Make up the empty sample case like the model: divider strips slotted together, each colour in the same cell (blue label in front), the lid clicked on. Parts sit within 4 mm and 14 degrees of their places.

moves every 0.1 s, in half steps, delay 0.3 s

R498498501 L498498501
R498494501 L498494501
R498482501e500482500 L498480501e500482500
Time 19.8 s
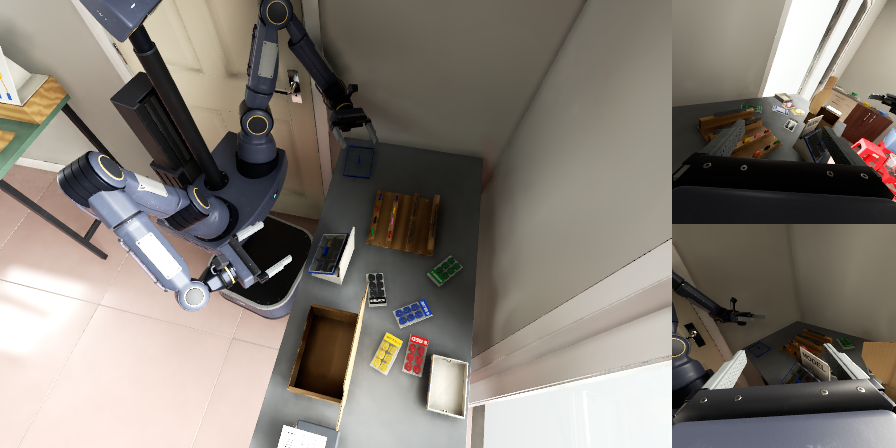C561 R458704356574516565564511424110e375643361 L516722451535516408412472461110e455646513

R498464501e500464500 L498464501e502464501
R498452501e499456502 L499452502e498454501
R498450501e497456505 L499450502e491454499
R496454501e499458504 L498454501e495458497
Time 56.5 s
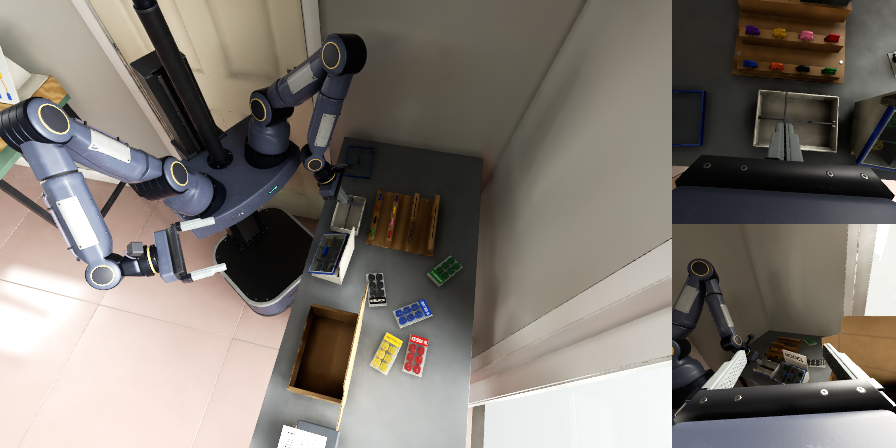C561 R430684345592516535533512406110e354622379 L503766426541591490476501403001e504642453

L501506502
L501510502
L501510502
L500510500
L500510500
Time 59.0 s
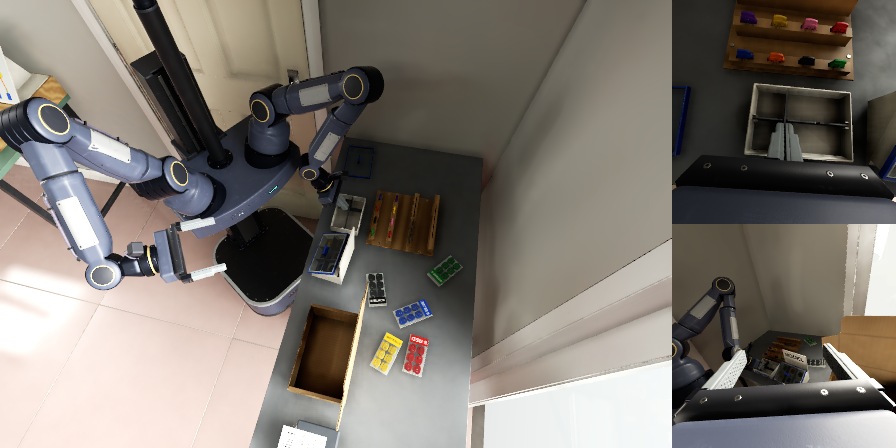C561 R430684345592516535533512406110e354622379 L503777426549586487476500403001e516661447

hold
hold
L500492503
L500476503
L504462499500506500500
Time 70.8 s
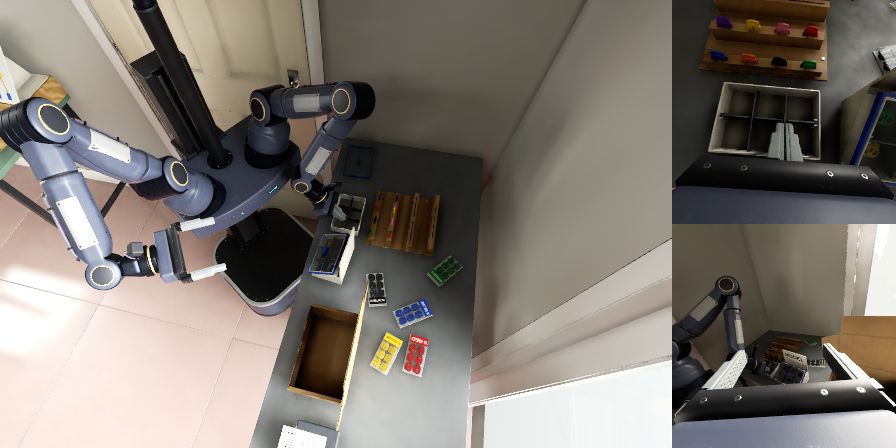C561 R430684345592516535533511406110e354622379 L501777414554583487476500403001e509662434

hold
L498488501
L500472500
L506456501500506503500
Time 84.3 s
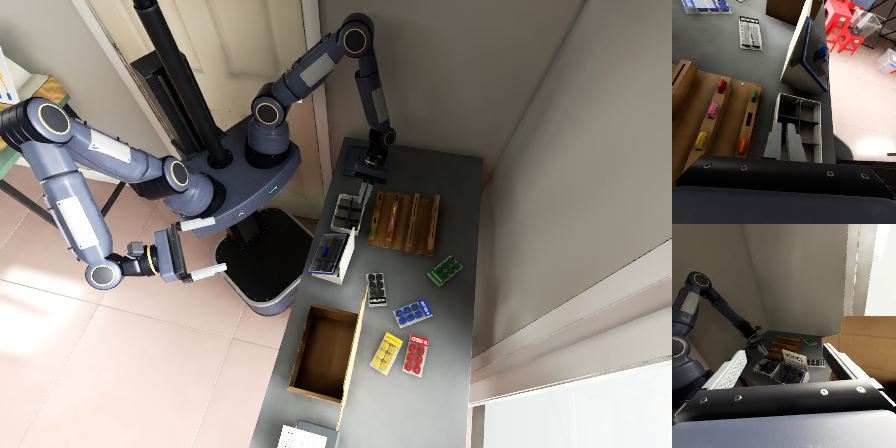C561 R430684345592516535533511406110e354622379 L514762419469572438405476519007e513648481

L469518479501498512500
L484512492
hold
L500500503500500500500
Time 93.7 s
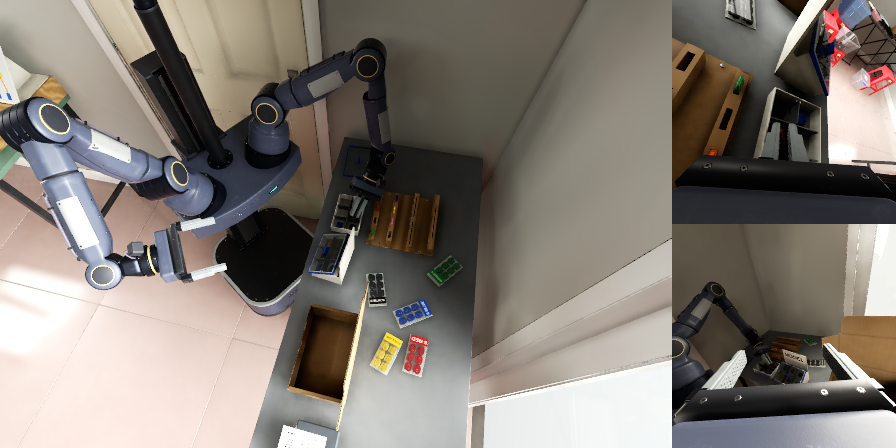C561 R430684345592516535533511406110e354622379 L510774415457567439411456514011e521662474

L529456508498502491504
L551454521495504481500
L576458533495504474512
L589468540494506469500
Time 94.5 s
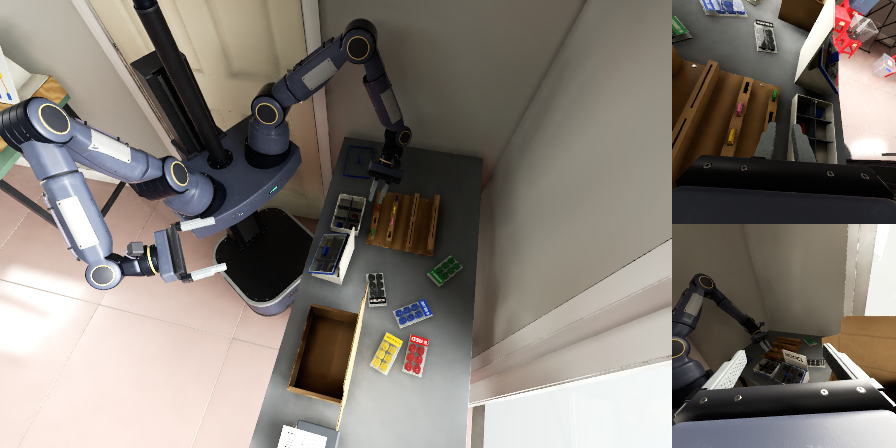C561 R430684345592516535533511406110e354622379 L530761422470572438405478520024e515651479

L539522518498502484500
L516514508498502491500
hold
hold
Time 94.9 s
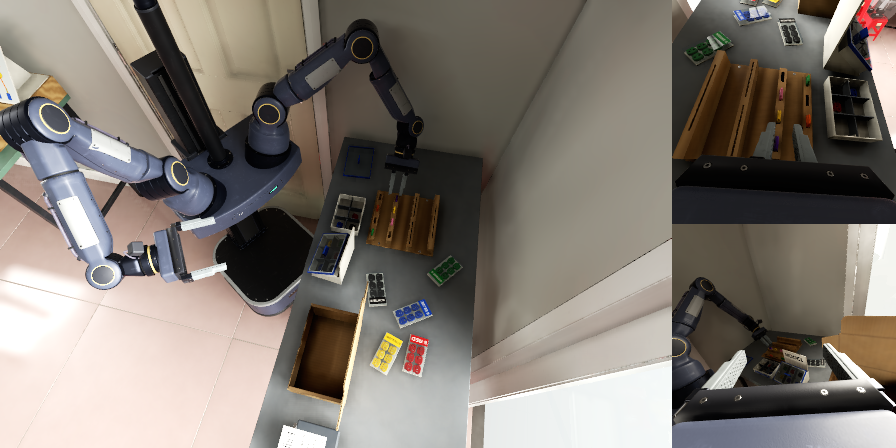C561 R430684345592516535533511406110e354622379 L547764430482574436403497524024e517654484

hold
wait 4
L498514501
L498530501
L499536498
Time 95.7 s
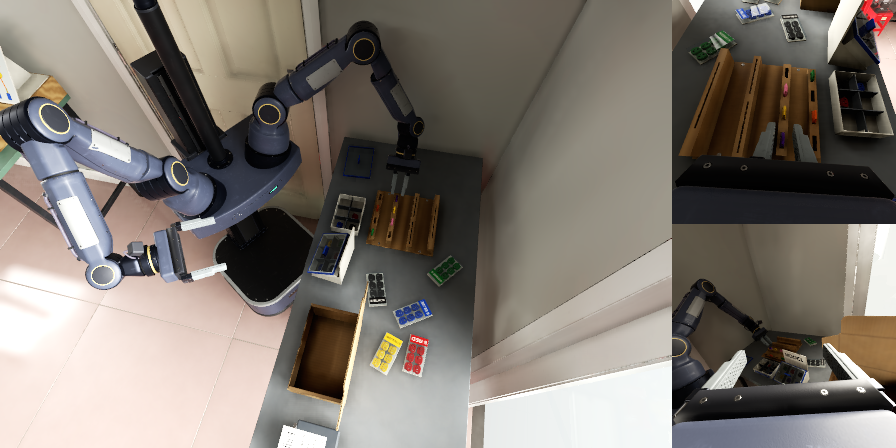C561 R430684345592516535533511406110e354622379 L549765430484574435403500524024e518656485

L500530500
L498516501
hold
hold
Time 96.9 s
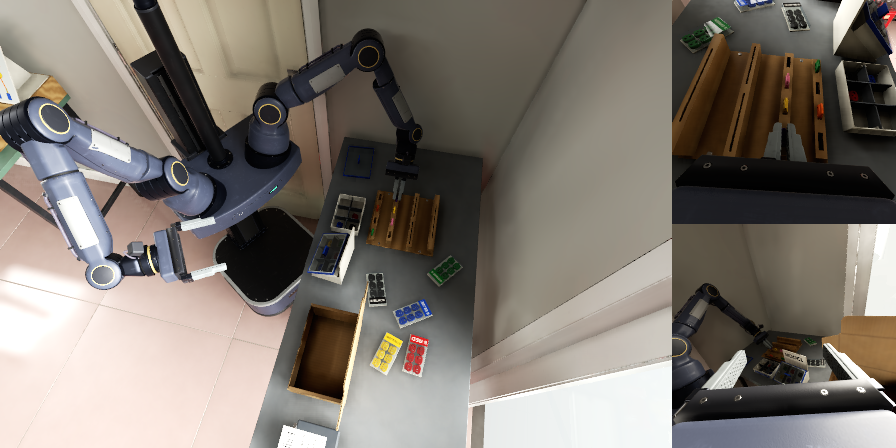C561 R430684345592516535533511406110e354622379 L549773430484574435403500524007e521662485

L494480499
L485462497500500503500
L454456490503498513500
L423458481504496522500
L403464476504496525500
L398476475505496526500
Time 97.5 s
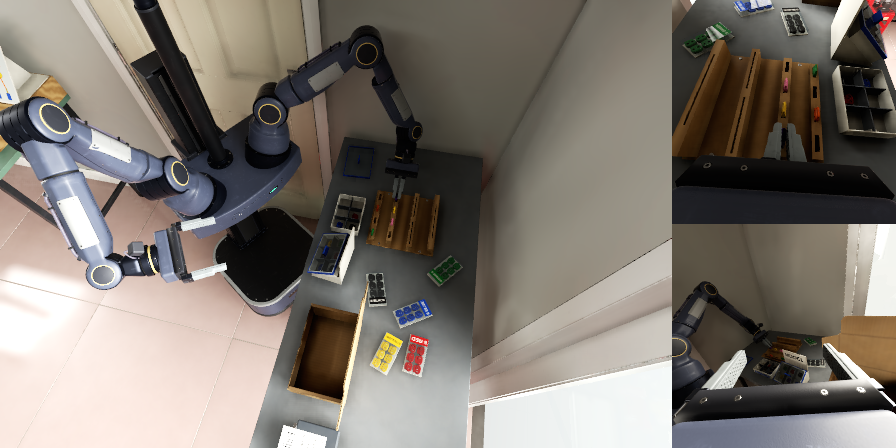C561 R430684345592516535533511406110e354622379 L547769430483574435403499523007e519659485

L394488473506496528500
L394496473505496526500
L397506473504496525500
L406516476504498525500
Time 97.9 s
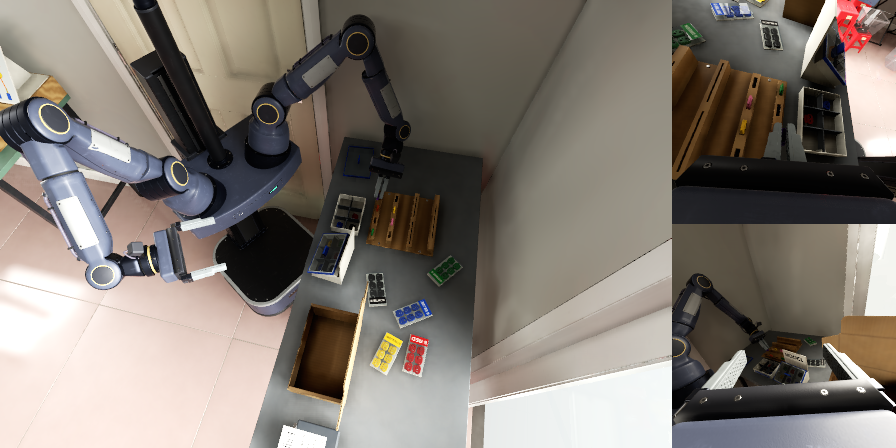C561 R430684345592516535533511406110e354622379 L528761425472573437404481520007e513650482

L432522484503498520500
L457522490503498513500
L479512496
hold
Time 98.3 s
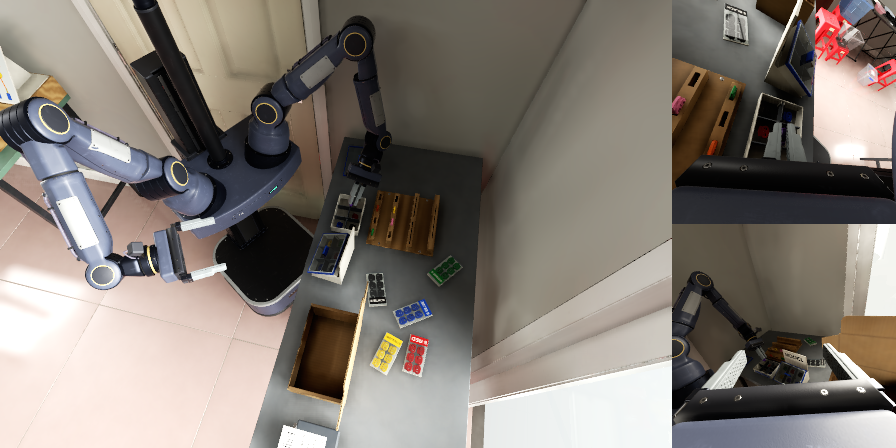C561 R430684345592516535533511406110e354622379 L506763419460569439409462516007e514650478

hold
hold
hold
hold
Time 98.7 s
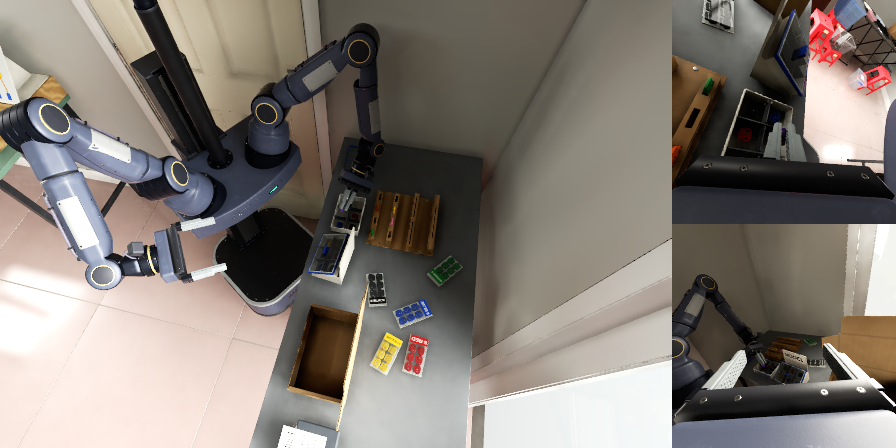C561 R430684345592516535533511406110e354622379 L500766417457567439411456515007e516653477

hold
L496516505
L493530508
L491534504e522536509
L491534502
L492526503500500500500
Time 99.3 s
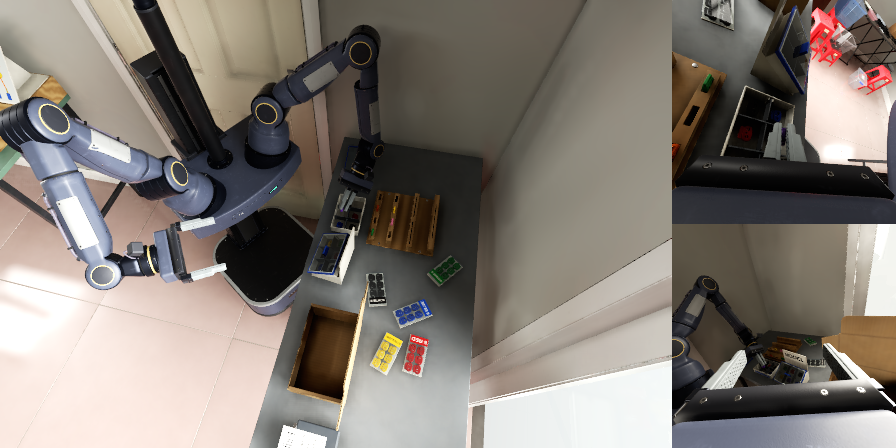C561 R430684345592516535533511406110e354622379 L500769418457567439411456515007e517654477

L495516504500500500504
L498508501500500500500
hold
hold
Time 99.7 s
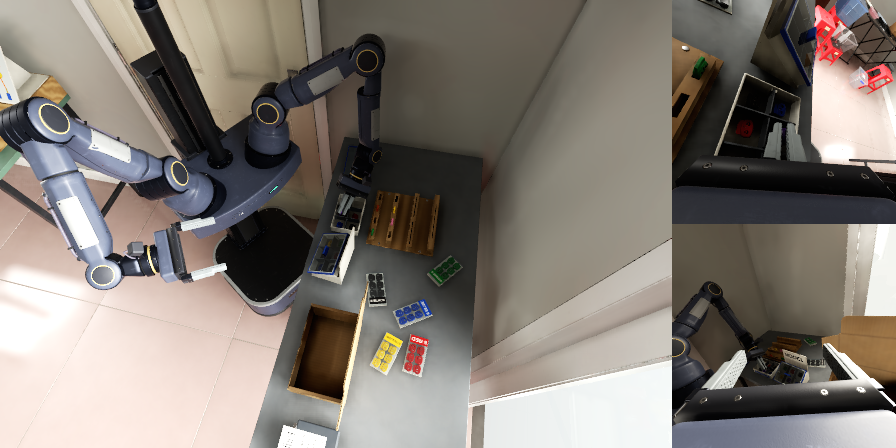C561 R430684345592516535533511406110e354622379 L498775418457567439411456515007e521661478

hold
hold
hold
hold
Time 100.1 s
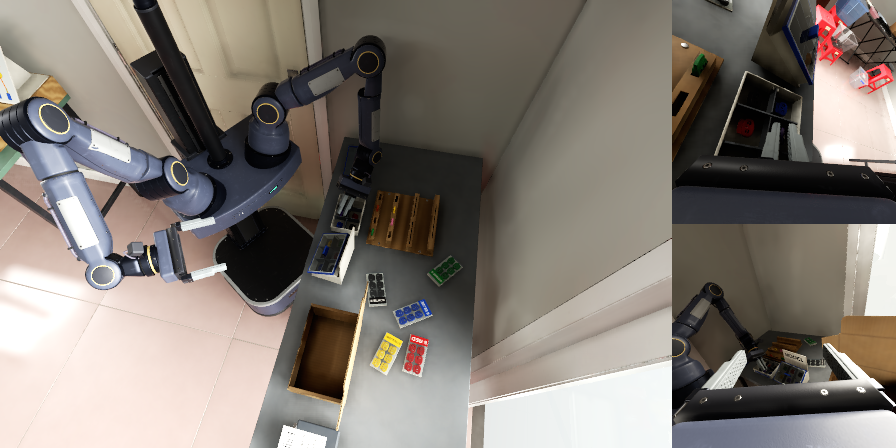C561 R430684345592516535533511406110e354622379 L499776418457567439411456515011e522662478

L500494500
L501490502
L503490500
L503490500
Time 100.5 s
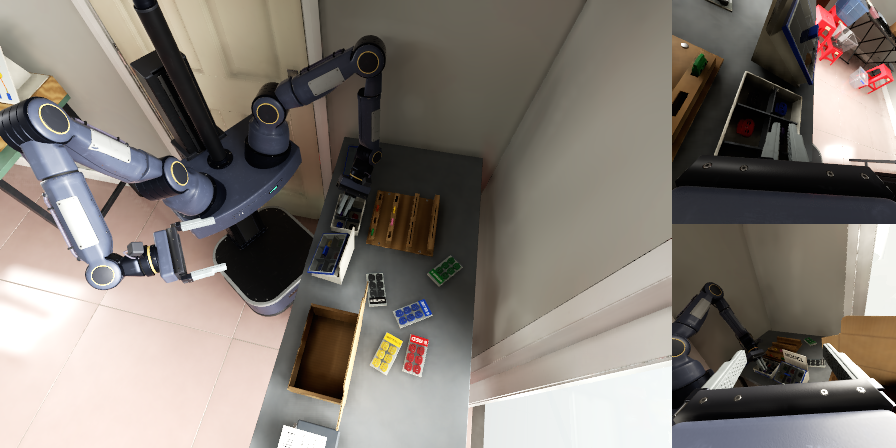C561 R430684345592516535533511406110e354622379 L499776418457567439411456515011e522662478

L506488501
L506486501
L512474496499500498500
L520460490498502494503
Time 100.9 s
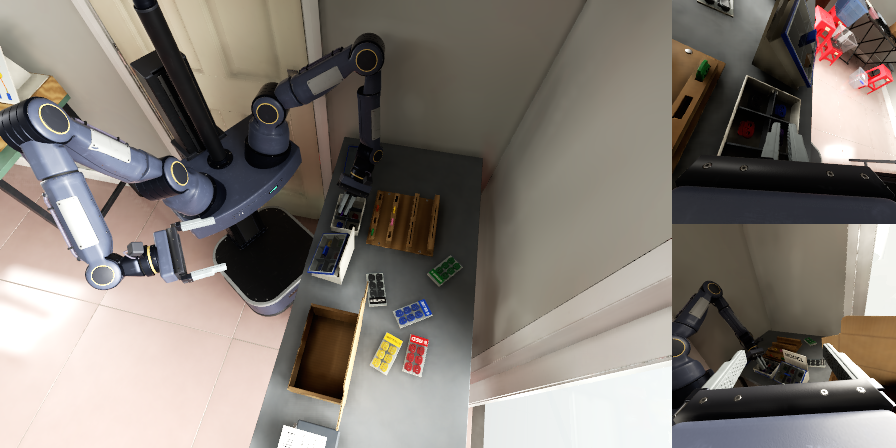C561 R430684345592516535533511406110e354622379 L499774418457567439411456515011e521660478

L535456476498502484500
L548460461495504474512
L555472450494506469500
L561484445493506468500
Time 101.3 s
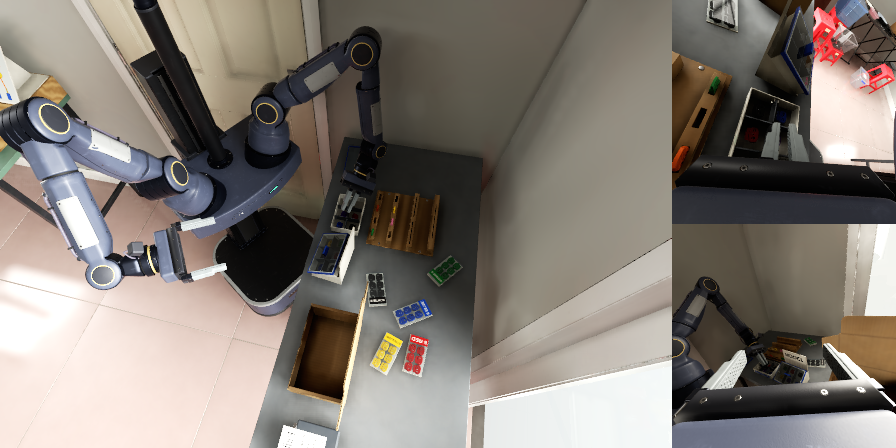C561 R430684345592516535533511406110e354622379 L503767416459568439410459516011e518655477

L565498443492506466500
L561512448493504468500
L543520464495502476500
L527522479497502482500
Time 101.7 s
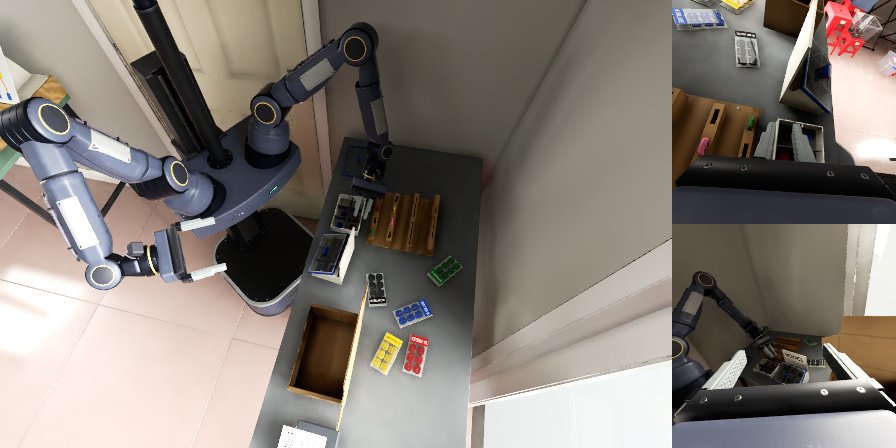C561 R430684345592516535533512406110e354622379 L516762405473573437404482521023e514650474

L511514491
L503504498499500496500
hold
hold
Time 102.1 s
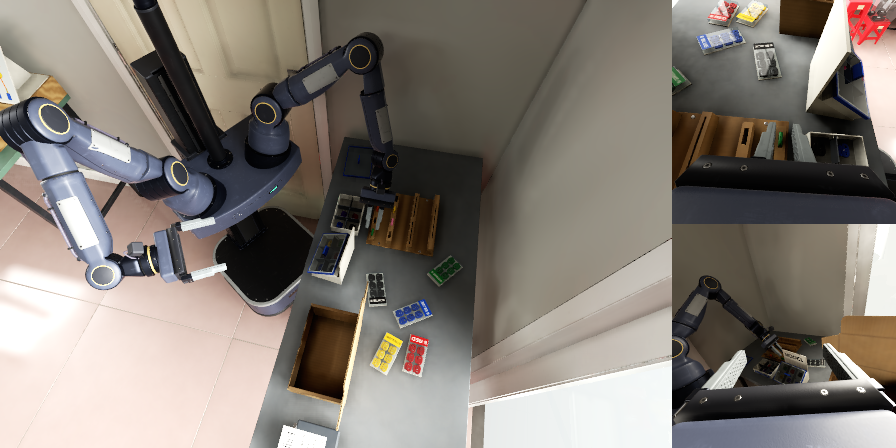C561 R430684345592516535533511406110e354622379 L525767398483574435403499524023e518655472

hold
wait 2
L497516502
L497532502
L498536501
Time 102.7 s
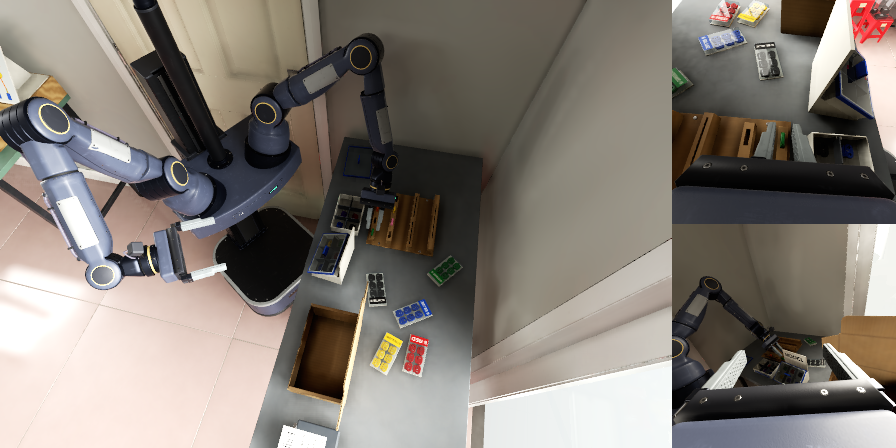C561 R430684345592516535533511406110e354622379 L525767397484574435403500524023e518656472

L500530500
L498516501
hold
hold
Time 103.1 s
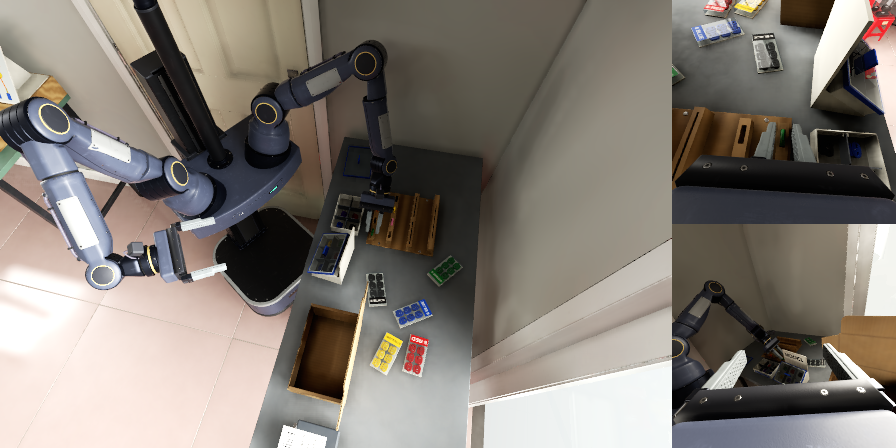C561 R430684345592516535533512406110e354622379 L525773397484574435403500524023e521661473

L498500501500500500485
hold
hold
hold
hold
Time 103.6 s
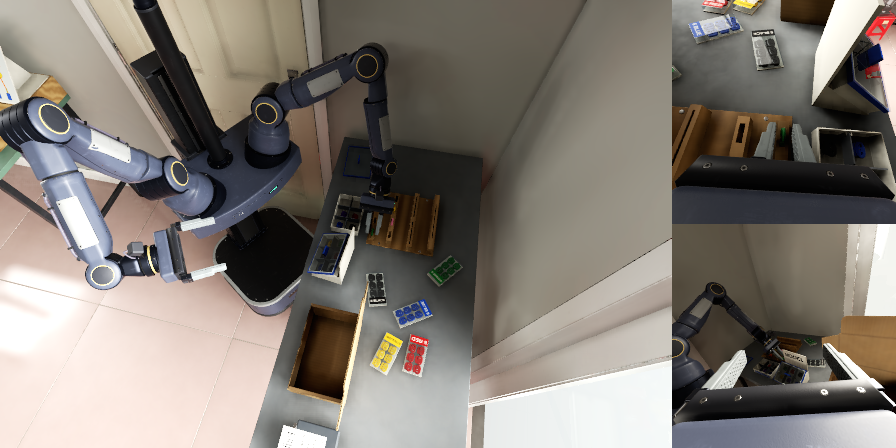C561 R430684345592516535533511406110e354622379 L525775397484574435403500524023e522663473

L498498501
hold
hold
L498480504500500503500
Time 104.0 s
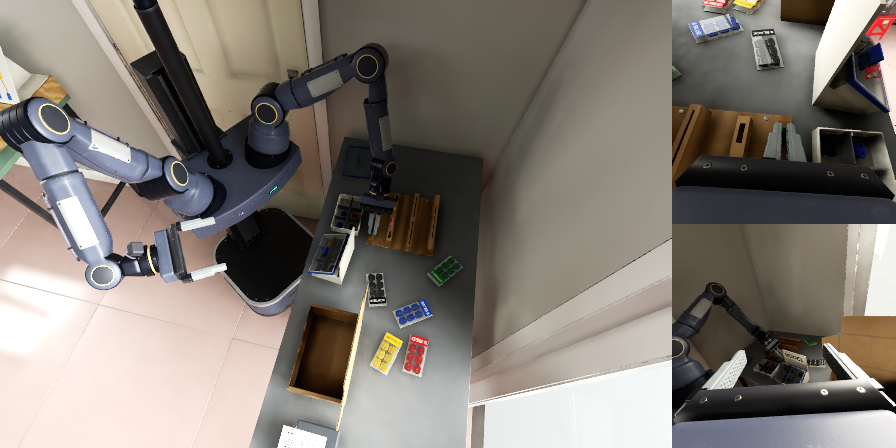C561 R430684345592516535533511406110e354622379 L525775397484574435403500524007e522663473

L494462509500500507500
L484454532504498515500
L478454557507496525500
L473462573506494531500
L469476581506494534500
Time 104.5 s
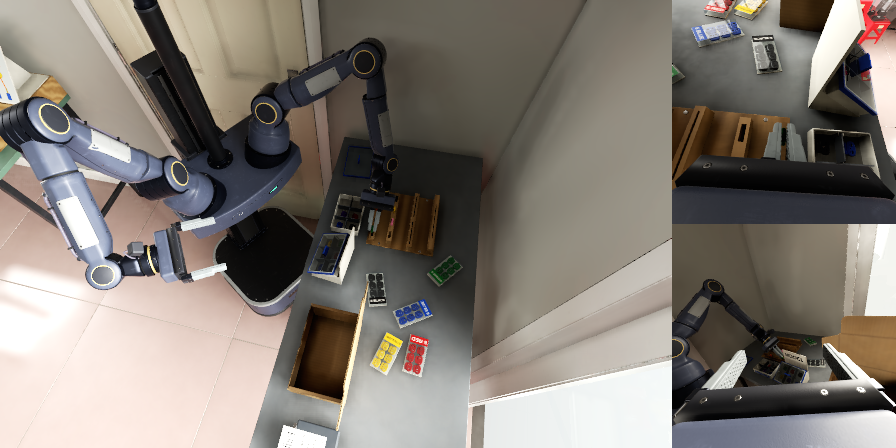C561 R430684345592516535533511406110e354622379 L524770399481574436403496524007e520659472

L469492584507494535500
L470504579507496532500
L477514555504498525500
L485520537503498518500
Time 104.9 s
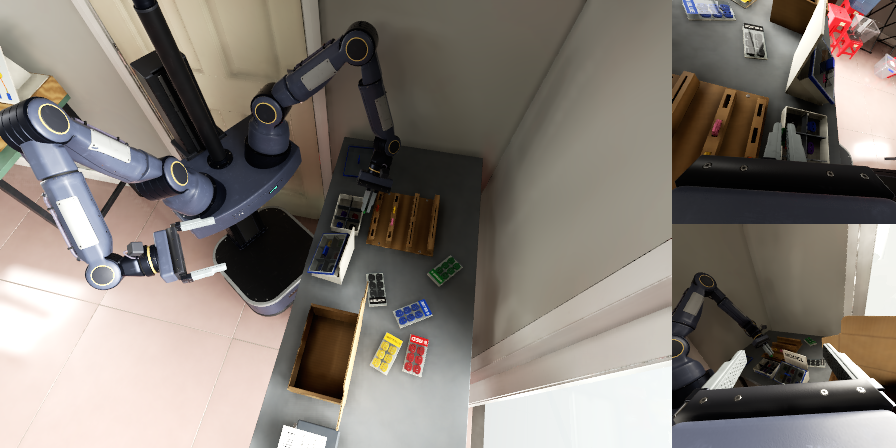C561 R430684345592516535533511406110e354622379 L518763415467571438406472518007e515651476

L493514518502498509500
hold
L498500501
hold
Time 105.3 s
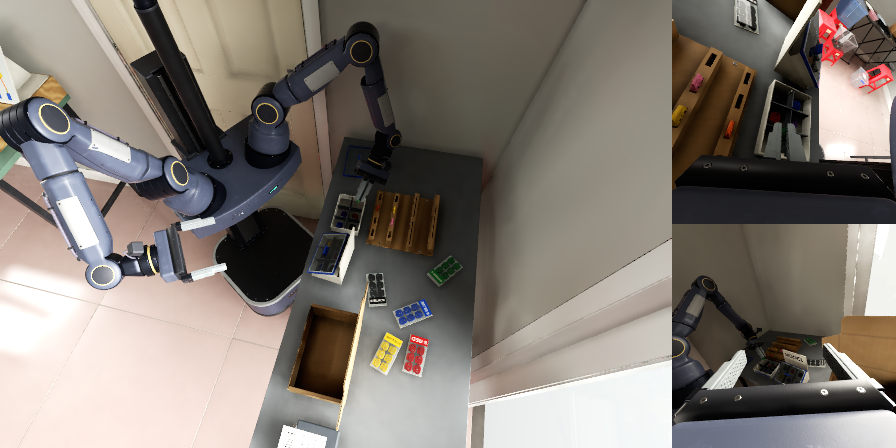C561 R430684345592516535533511406110e354622379 L514766426457567439411456515007e516653479

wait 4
L494514499
L490530500
L491536502
L492534503
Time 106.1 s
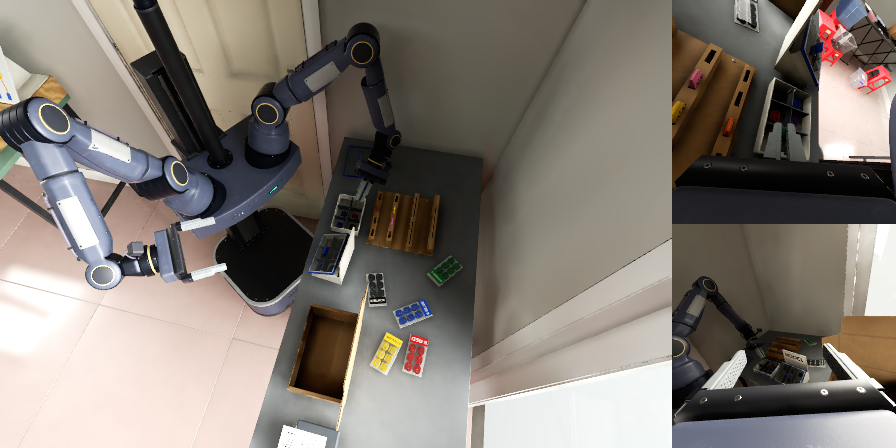C561 R430684345592516535533511406110e354622379 L514766426457567439411456515007e517654479

L492526503
L494516502500502500504
L496508501
hold
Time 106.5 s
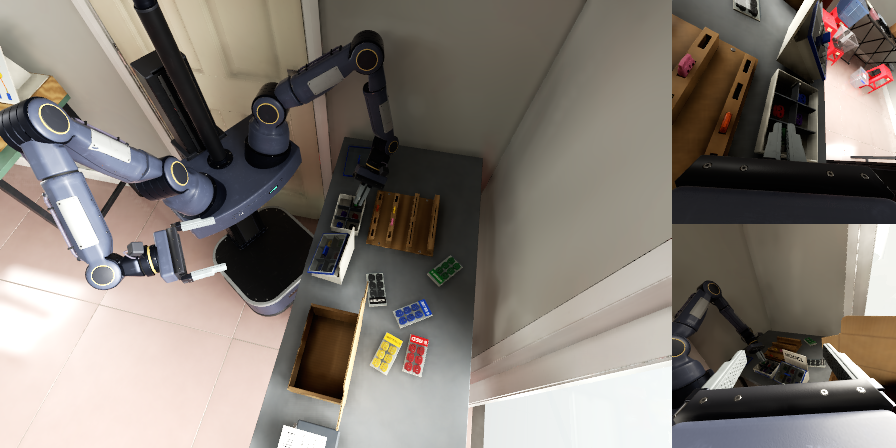C561 R430684345592516535533511406110e354622379 L513774426457567439411456515007e520660479

hold
hold
hold
hold
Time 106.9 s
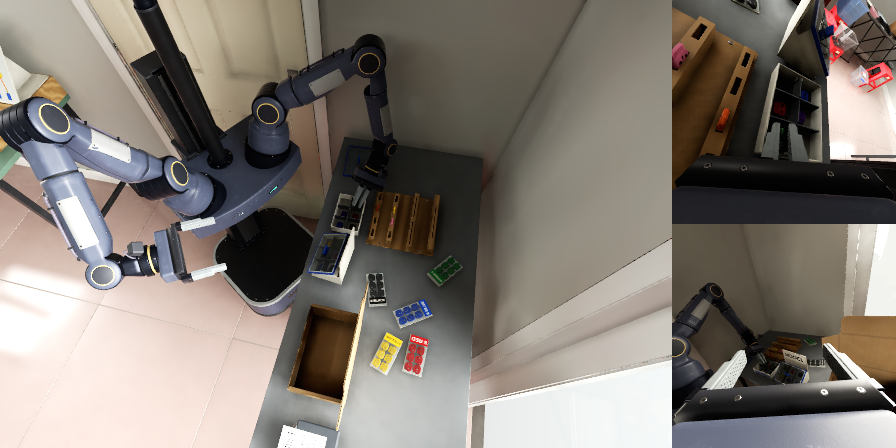C561 R430684345592516535533511406110e354622379 L512776427456567440412456516011e522662479

L500494500
L503490500
L503490500
L503490500
L504488499
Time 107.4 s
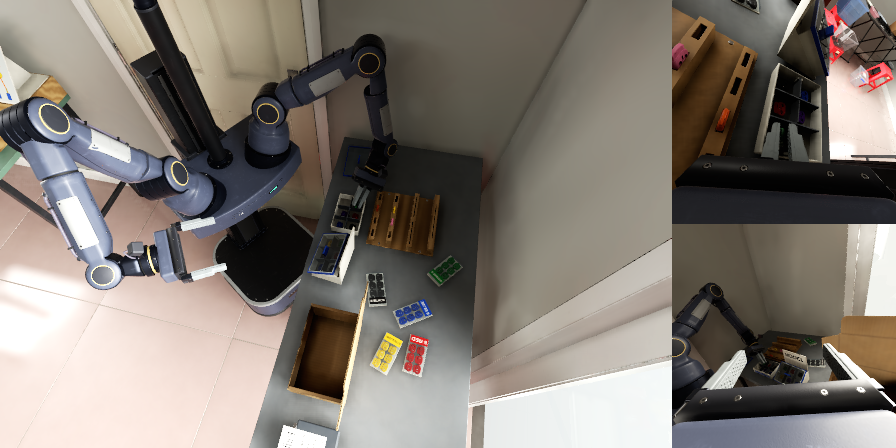C561 R430684345592516535533511406110e354622379 L512776426456567440412456515011e521662479

L506484498
L513472497500500497500
L522460496501500492503
L541456491501504482500
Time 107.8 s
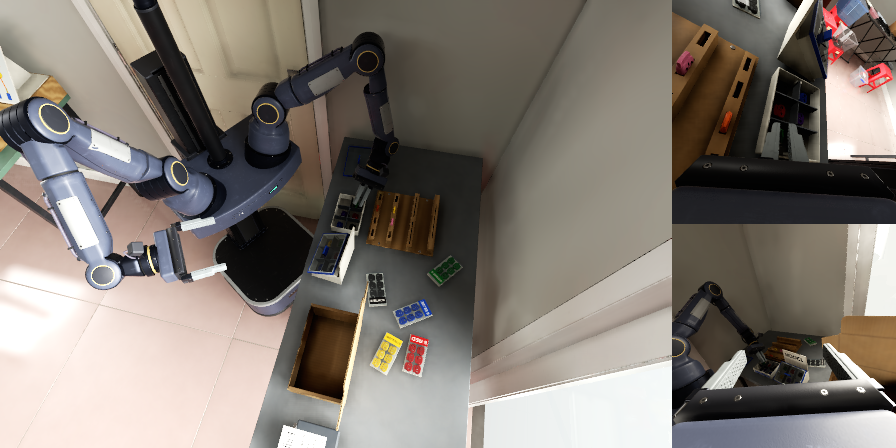C561 R430684345592516535533511406110e354622379 L513774426456567440412456515011e521660478

L559456485502506473511
L572466483501506469500
L579478482500508467500
L583492480499508466500
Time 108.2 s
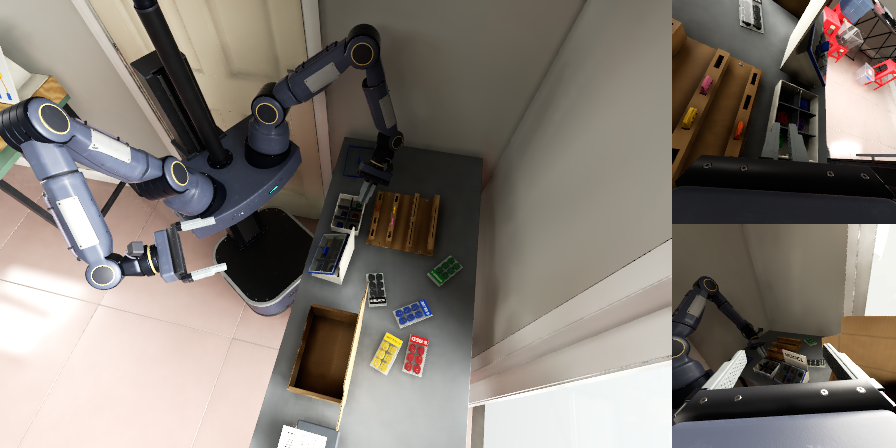C561 R430684345592516535533511406110e354622379 L519766425461570440409463516014e516653478

L580504479500506467500
L561516484501506474500
L537520492501504482503
L514514499500500490500
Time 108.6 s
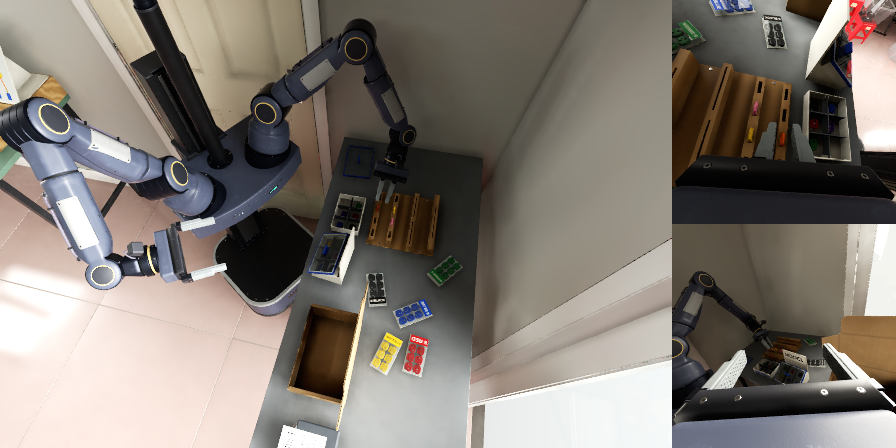C561 R430684345592516535533511406110e354622379 L536761420475578443403486522022e514650476

hold
hold
hold
hold
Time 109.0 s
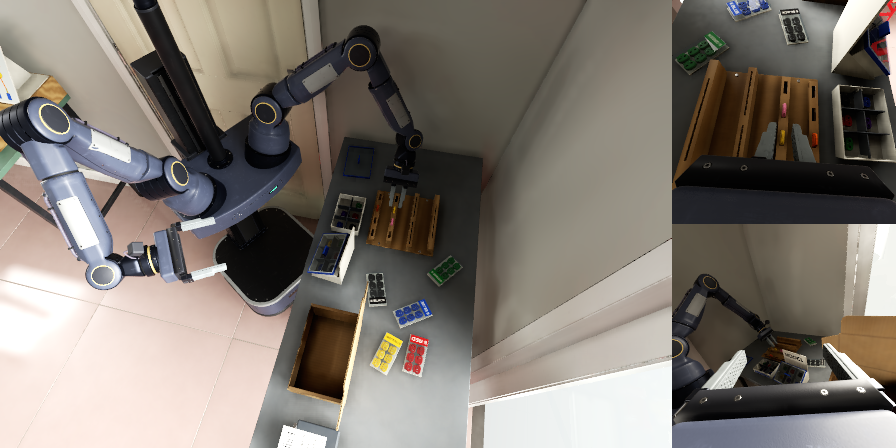C561 R430684345592516535533511406110e354622379 L546765418485581444403499525022e516653474

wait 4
L500514500
L500532500499500498500
L498536501
L498530504
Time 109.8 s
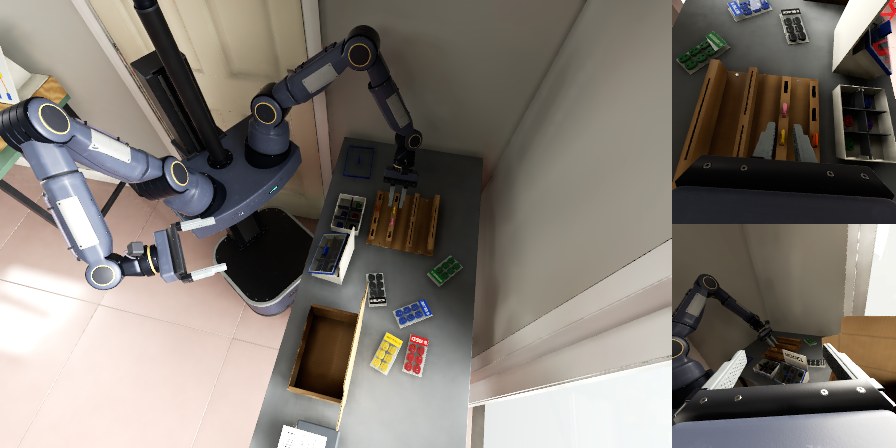C561 R430684345592516535533511406110e354622379 L546765418486581443403500524025e516653474

L498516501
L498504501
hold
L498498501500500500483
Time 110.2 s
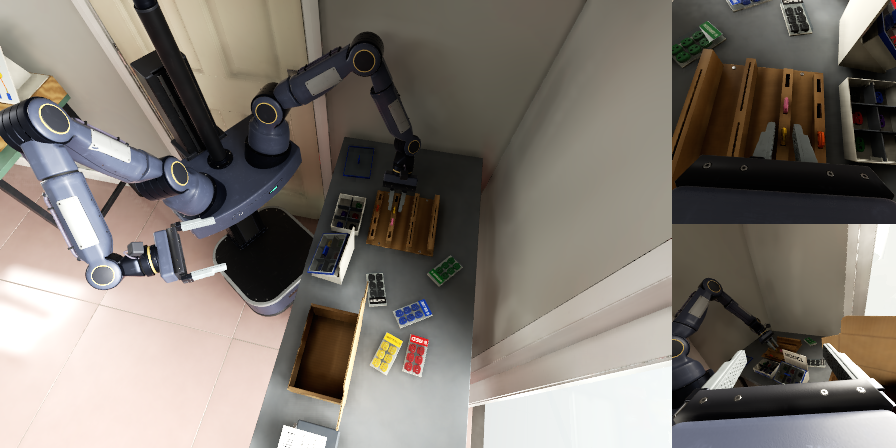C561 R430684345592516535533511406110e354622379 L546772418486581443403500524025e519658474

hold
hold
hold
hold
L498498501500500500497
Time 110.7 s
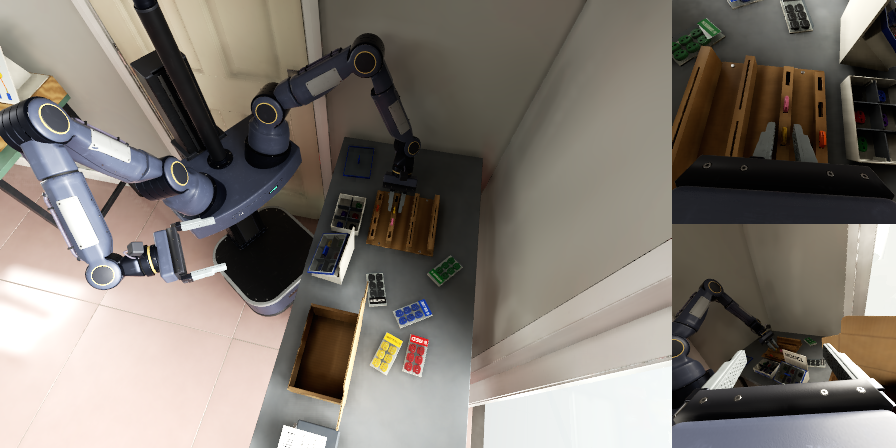C561 R430684345592516535533511406110e354622379 L546773418486581443403500524025e520658474

hold
hold
L496482501500500500508
L490466503500500503500
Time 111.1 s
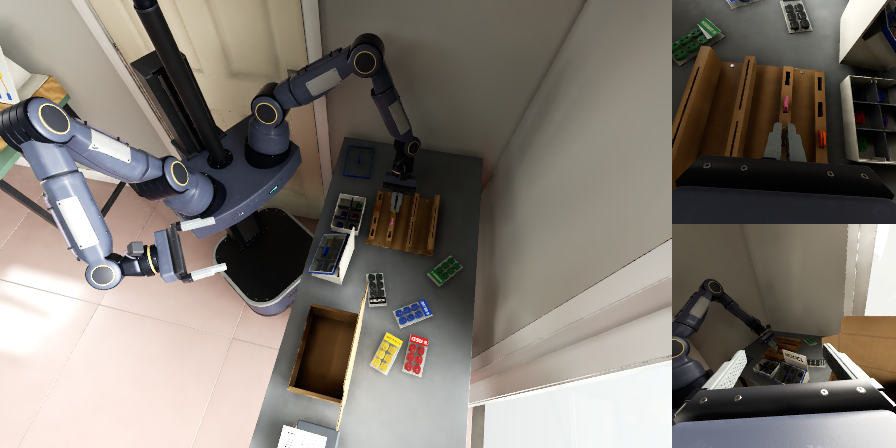C561 R430684345592516535533511406110e354622379 L546773418486581443403500524006e520658474

L463458511503498513500
L435458517506498521500
L416466522505496524500
L405476524505496526500e477470515
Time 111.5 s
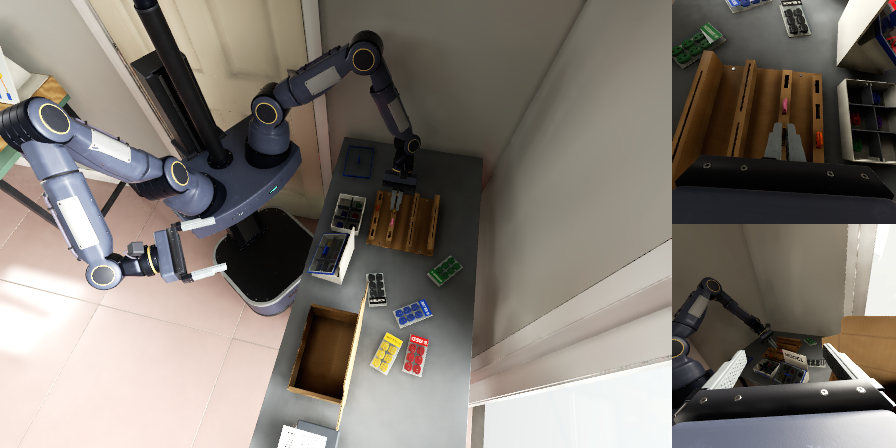C561 R430684345592516535533511406110e354622379 L545769418485581443403499524006e518656474

L401486525505496529500
L401496525505496529500
L405508524505496526500
L414516523505496524500
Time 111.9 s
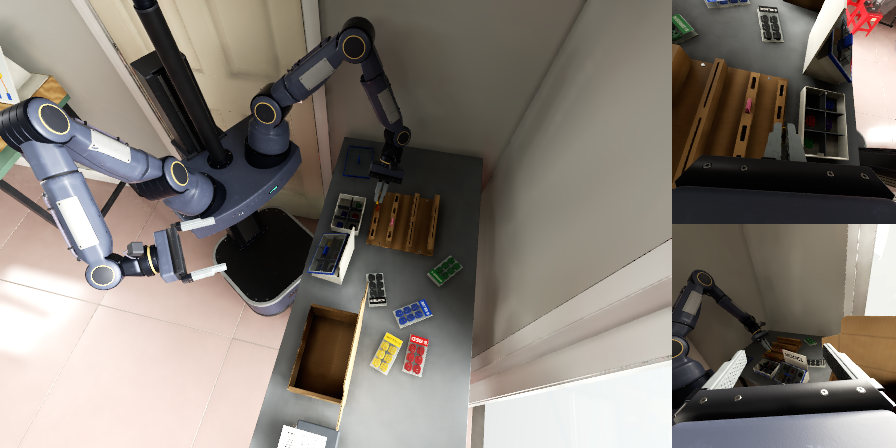C561 R430684345592516535533512406110e354622379 L528762423473580446404482521006e512647476

L439520516505498519500
L464520510503498513500
L484512505500500507500
L494504502
